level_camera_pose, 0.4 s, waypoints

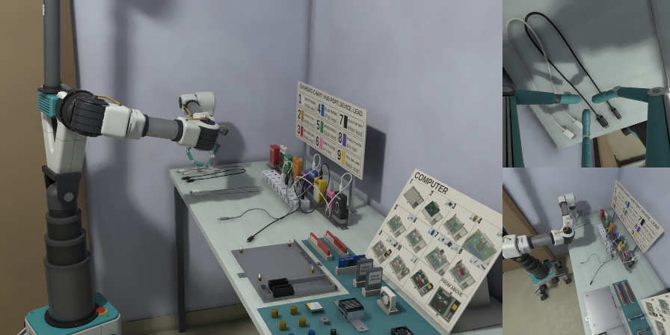R -179 769 2306, 0 100 0, -58 0 -82, 23, tips 0 -18 167, 15 9 168, -16 9 168. Base. Camera 796, 0 31 95, 100 -1 0
R455692827500600500442500418023t500500500i500500500m500500500 B500500500

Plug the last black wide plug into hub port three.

R441698823500600500448500415023t500499500i500501500
